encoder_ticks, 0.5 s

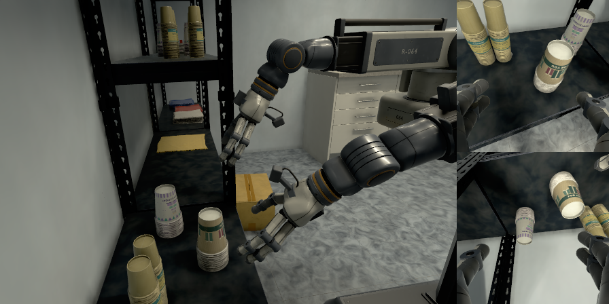R joints -8 90 46 -9 -58 -74, 645 -119 254, 54 -6 -84, 10 100 0, 111, tips 0 -65 146, 12 64 147, -12 64 147. L joints -5 70 14 34 -27 51, 622 57 145, 68 -32 -66, -37 -93 7, 111, tips 0 65 146, 12 -63 147, -12 -63 147. Torso joints 619. Camera 730 486 482, -13 -92 -36, -99 16 -3
1958,3074,46,1949,1385,1206,111,0,-65,146,12,64,147,-12,64,147,1990,2841,14,2438,1741,2623,111,0,65,146,12,-63,147,-12,-63,147,619

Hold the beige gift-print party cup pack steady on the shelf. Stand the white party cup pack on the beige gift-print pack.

1989,2960,88,1911,1589,1233,111,0,-65,145,12,64,146,-12,64,146,1982,2698,39,3195,1810,1811,112,0,64,146,12,-63,147,-12,-63,147,619
